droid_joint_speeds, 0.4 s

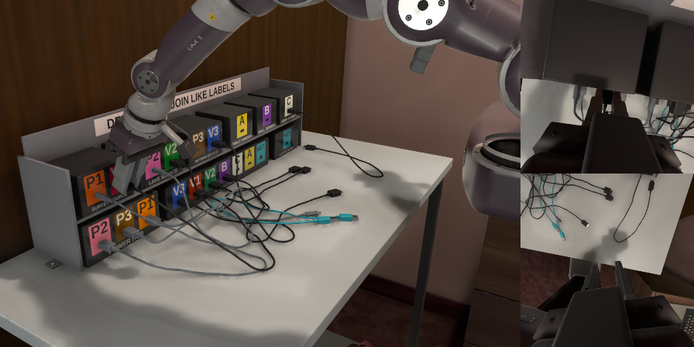R joints 32 -9 22 126 25 34 -73, 333 -299 293, 27 11 -96, 35 -94 -1, 29. L joints 9 64 1 67 11 24 -19, 677 272 138, 43 -1 -90, -1 -100 1, 19. Torso joints 847. Base. Camera 42 852 490, 48 -79 -38, -85 -52 1

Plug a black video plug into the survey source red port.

[0.01, -0.01, 0.00, 0.01, 0.00, 0.00, -0.01, 0.69, 0.01, -0.01, 0.00, 0.02, 0.01, 0.01, -0.01, 0.66, 0.000, 0.001, 0.000, -0.001]
